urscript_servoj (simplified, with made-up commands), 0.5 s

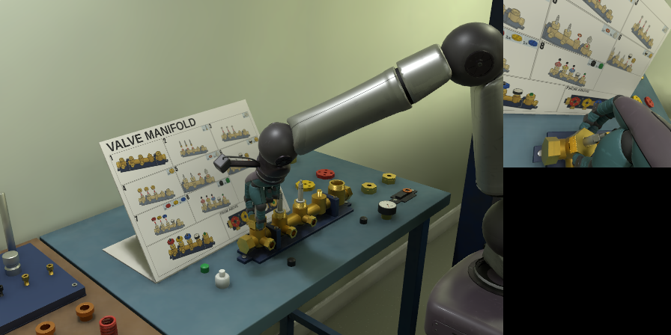R joints -52 22 -17 97 -36 53 90, 502 229 85, -1 0 -100, 85 -53 -1, 29, tips 15 24 124, 23 68 125, 6 69 125, -10 43 56, -22 42 51. Torso joints 604. Base. Camera -217 966 632, 65 -65 -38, -71 -70 -1
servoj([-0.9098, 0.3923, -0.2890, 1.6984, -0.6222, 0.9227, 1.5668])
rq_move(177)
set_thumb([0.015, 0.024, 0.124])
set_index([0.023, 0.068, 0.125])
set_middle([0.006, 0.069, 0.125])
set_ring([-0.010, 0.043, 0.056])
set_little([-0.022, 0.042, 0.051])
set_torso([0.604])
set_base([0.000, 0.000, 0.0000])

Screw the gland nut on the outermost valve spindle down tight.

servoj([-0.8917, 0.7347, -0.4140, 1.1941, -0.2211, 1.6730, 2.2567])
rq_move(217)
set_thumb([0.017, 0.044, 0.119])
set_index([0.022, 0.058, 0.122])
set_middle([0.006, 0.059, 0.122])
set_ring([-0.011, 0.044, 0.055])
set_little([-0.021, 0.041, 0.051])
set_base([0.000, 0.000, -0.0001])
